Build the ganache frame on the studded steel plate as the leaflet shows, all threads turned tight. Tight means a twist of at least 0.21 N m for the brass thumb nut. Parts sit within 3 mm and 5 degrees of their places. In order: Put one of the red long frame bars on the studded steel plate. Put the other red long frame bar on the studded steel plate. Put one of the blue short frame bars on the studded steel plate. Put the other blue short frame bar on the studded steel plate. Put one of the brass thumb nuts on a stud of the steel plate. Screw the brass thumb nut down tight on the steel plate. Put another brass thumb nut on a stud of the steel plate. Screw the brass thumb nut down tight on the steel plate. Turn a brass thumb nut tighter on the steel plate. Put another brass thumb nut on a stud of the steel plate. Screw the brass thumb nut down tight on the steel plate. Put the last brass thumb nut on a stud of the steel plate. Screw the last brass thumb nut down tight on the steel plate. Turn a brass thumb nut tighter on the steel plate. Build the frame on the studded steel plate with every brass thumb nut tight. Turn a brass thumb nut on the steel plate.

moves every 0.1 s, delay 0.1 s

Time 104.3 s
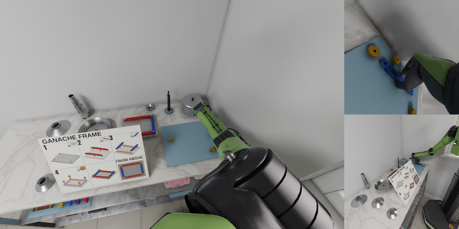C549 R568684372507593463598500519006t515531624i515562626m507544573r490540565e553616315 E462548

Rm500500497r500500497
Rm500500497
Rm500500497r500500497
R499500500
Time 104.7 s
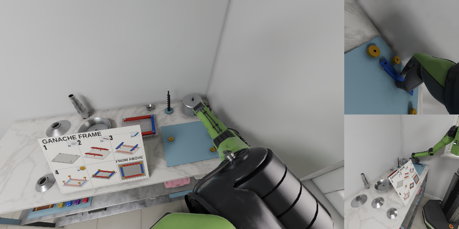C549 R568684372507593463598500519005t515532624i515562626m507544569r490540561e553616315 E462548

R499490500498499499500t502515495m500500497r500501497
R500477502498498498500t502513496i503484495m500500497
R500466508501496497500t501508498i502490497m500500497r500501498
R499461513504493498500m500500497r500501499
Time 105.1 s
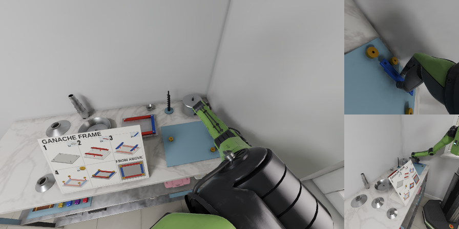C549 R568679372509592462598499521006t515532624i515561626m507544566r490541558e555616314 E462548

R499463519509491498500t500510497i501489496m500501498r500501499
R498468522512491499500t501512496i501487496r500501499
R497469525513491499500t501514496i502486496r500501499
R497466527514490500500t502516495i503485495
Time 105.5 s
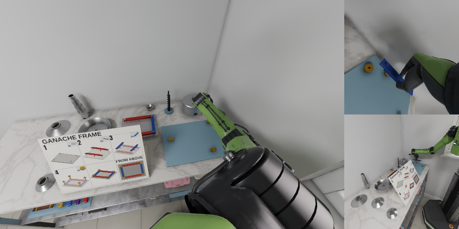C549 R567664380516595474595493532007t515531624i515561626m507545563r490542557e561613314 E462548

R497464527515490499500t502517495i503483494
R497462528515491500500m500500499r500501500
R496461528515491500500
R496461528515491500500t501516495
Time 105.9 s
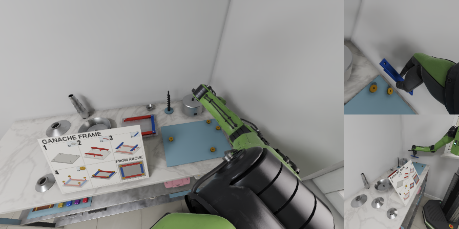C549 R566649393518598498589484542006t516532624i516561626m507545563r490543556e567608315 E462548

R495461527515492500500
R494461525514492500500
R494465521513492500500
R495471517511494500500
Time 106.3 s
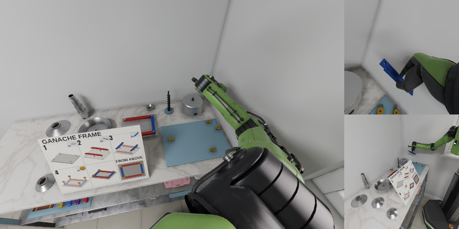C549 R564632405517596521583474549006t515532624i516561626m507545562r490543556e572602318 E462548

R496479511508496500500
R497485508506497500500
R498492504
hold
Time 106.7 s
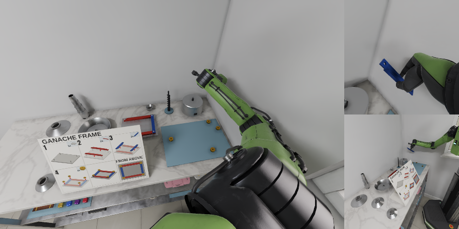C549 R563622411514593535580468551006t515532624i516561626m507545562r490543556e574598319 E462548

hold
hold
B500500502
B500500508
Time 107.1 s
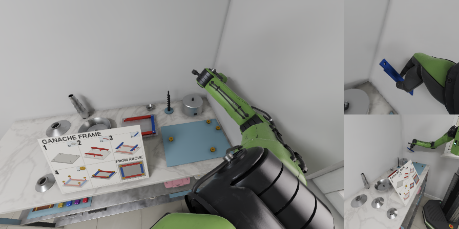C549 R562621412514592535580468551006t515532624i516561626m507545562r490543556e574598319 E462548

B500500517
Rt502516495 B500500526
R497500500 B500500535
B500500543
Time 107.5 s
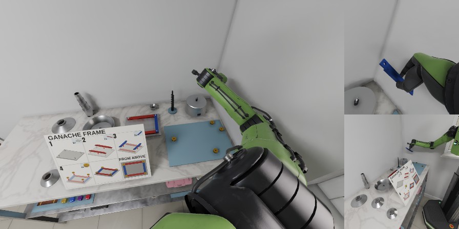C549 R562621412514592535580468551006t515532624i516561626m507545562r490543556e574598319 E462548

B500500550
R499499500500500500500 B500500556
B500500563
B500500569
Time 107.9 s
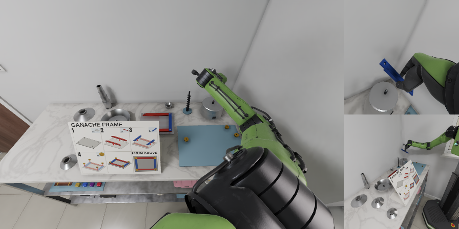C549 R562621412514593535580468552006t515532624i516561626m507545562r490543556e574598319 E462548

R498499499 B500500573
B500500577
B500500579
B500500581
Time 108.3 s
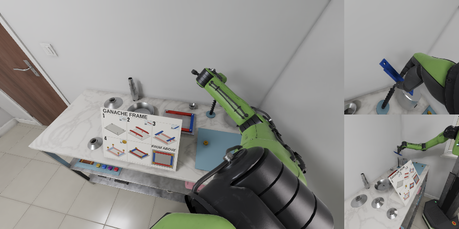C549 R562621412514593535580469552006t515532624i516561626m507545562r490543556e574598319 E462548

B500500583
R499500500500499500500 B500500583
B500500582
Rt503517495 B500500579
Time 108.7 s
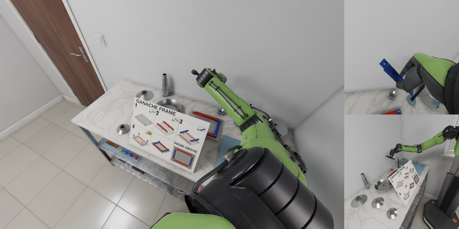C549 R562621412514593535579468552006t515532624i516561626m507545562r490543556e574598319 E462548

R500499499 B500500576
B500500572
B500500568
B500500562
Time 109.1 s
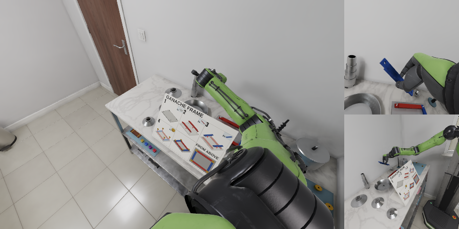C549 R562621412514593535579468552006t516532624i516561626m507545562r490543556e574598319 E462548

B500500555
R501499499 B500500548
B500500541
R501499499500500500500 B500500533
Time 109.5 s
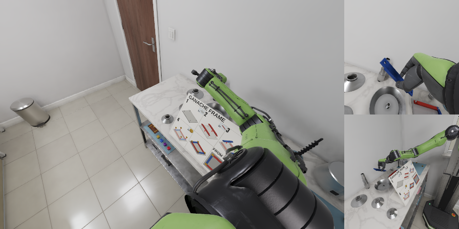C549 R562621412514593535579468552006t517532624i516561626m507545562r490543556e574598319 E462548

B500500524
B500500515
R501500500 B500500507
hold
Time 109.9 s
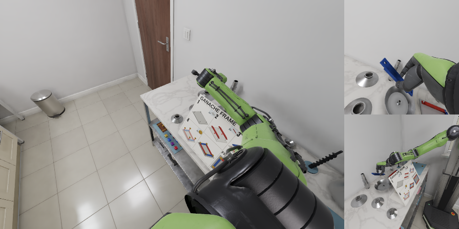C549 R562621412514592535579468552006t517532624i516561626m507545562r490543556e575598319 E462548

hold
hold
hold
hold
R500496500e500496500
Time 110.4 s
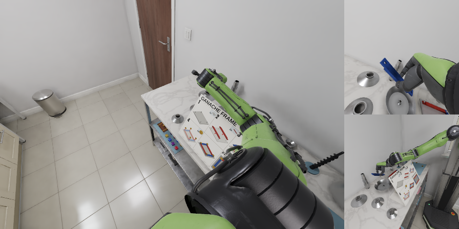C549 R562621412514592535579468552006t517532624i516561626m507545562r490543556e574598319 E462548

R500490499e500490500
R500487499e500488500
R500490499e500492500
hold
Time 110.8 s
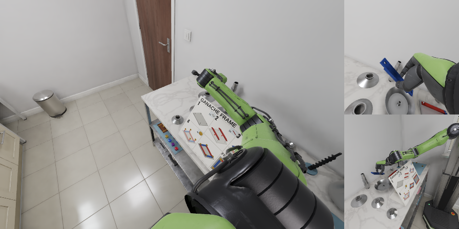C549 R562622412514592535579468552006t517532624i516561626m507545562r490543556e574598319 E462548

hold
hold
R508503505500497497500
R518507510501493494500t500517495i502484495
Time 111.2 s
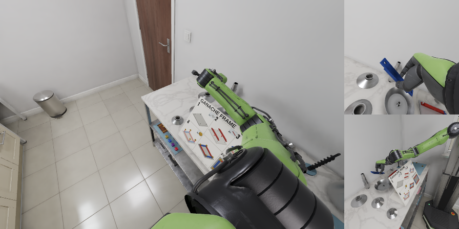C549 R562622412514593535579468552006t517532624i516561626m507545562r490543556e574598319 E462548

R529511514501490491500
R536514516501487489500
R538515515500486488500
R537514512500486488500
